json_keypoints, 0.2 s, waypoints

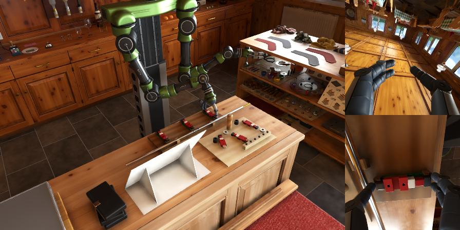R 381 169 919, 0 2 -100, -100 2 0, 118, tips 0 -68 145, 12 68 146, -12 68 147. L 455 544 1242, 97 19 13, -16 96 -21, 31, tips 0 25 146, 12 -24 147, -12 -24 147. Base. Camera 1492 -835 1967, -69 44 -58, 57 82 -6
{"right": {"points": [381.2, 165.7, 1038.9, 449.9, 167.1, 918.7, 311.7, 170.0, 919.2], "thumb": [0.0, -67.6, 145.3], "index": [11.5, 67.5, 146.3], "middle": [-11.5, 67.9, 146.5]}, "left": {"points": [338.8, 521.0, 1226.4, 451.3, 568.9, 1236.8, 459.7, 519.4, 1247.7], "thumb": [0.0, 24.6, 145.7], "index": [11.5, -23.8, 146.5], "middle": [-11.5, -23.8, 146.5]}, "base": [0.0, 0.0, 0.000]}

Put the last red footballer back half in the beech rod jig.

{"right": {"points": [381.1, 165.5, 1038.5, 452.0, 166.9, 918.3, 309.5, 170.0, 918.8], "thumb": [0.0, -70.0, 145.3], "index": [11.5, 68.9, 146.4], "middle": [-11.5, 69.3, 146.6]}, "left": {"points": [338.9, 521.1, 1226.4, 451.4, 569.0, 1236.8, 459.8, 519.5, 1247.6], "thumb": [0.0, 24.7, 145.6], "index": [11.5, -24.1, 146.6], "middle": [-11.5, -24.1, 146.6]}}
